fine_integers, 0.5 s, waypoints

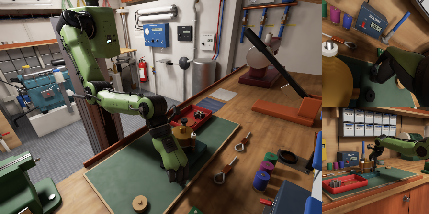R 651 -403 930, 0 0 -100, 79 -61 0, 17, tips 15 25 125, 15 69 125, 6 44 74, -10 41 65. Camera 772 -700 1347, -41 77 -48, 90 44 -6
65103,-40348,92960,-28160,-13914,-27,1686,1515,2462,12472,1534,6914,12521,623,4382,7395,-1002,4075,6549

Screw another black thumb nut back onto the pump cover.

65029,-40324,92576,-28136,-13978,-41,1022,1509,3038,12463,1534,6564,12521,616,4331,7350,-1000,4075,6516
